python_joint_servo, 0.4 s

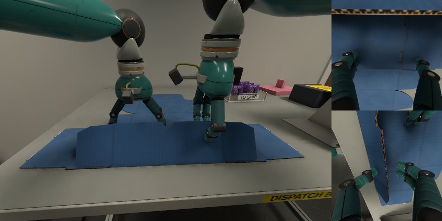R joints 83 45 -69 104 80 -88 75, 444 -89 906, 6 -1 -100, 100 1 6, 39, tips 0 -28 143, 12 28 145, -12 29 146. L joints 86 38 -77 82 84 -81 -28, 507 77 867, 1 0 -100, -1 100 0, 126, tips 0 72 146, 12 -71 147, -12 -71 147. Torso joints 478. Base. Head 0 25. Camera 199 0 1064, 91 0 -42, 0 -100 0
right.servo_j([1.440, 0.790, -1.213, 1.815, 1.391, -1.544, 1.305])
right.gripper.move(0.039)
right.move_thumb(0.000, -0.028, 0.143)
right.move_index(0.012, 0.028, 0.145)
right.move_middle(-0.012, 0.029, 0.146)
left.servo_j([1.499, 0.657, -1.337, 1.430, 1.469, -1.420, -0.482])
left.gripper.move(0.126)
left.move_thumb(0.000, 0.072, 0.146)
left.move_index(0.012, -0.071, 0.147)
left.move_middle(-0.012, -0.071, 0.147)
torso.move(0.478)
base.move(0.000, 0.000, 0.000)
head.move(0.000, 0.436)

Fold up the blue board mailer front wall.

right.servo_j([1.432, 0.776, -1.226, 1.771, 1.344, -1.517, 1.276])
right.gripper.move(0.041)
right.move_thumb(0.000, -0.031, 0.144)
right.move_index(0.012, 0.030, 0.141)
right.move_middle(-0.012, 0.031, 0.142)
left.servo_j([1.492, 0.654, -1.342, 1.422, 1.466, -1.412, -0.496])
left.gripper.move(0.112)
left.move_thumb(0.000, 0.066, 0.148)
left.move_index(0.012, -0.066, 0.149)
left.move_middle(-0.012, -0.066, 0.149)
torso.move(0.477)
head.move(-0.001, 0.436)
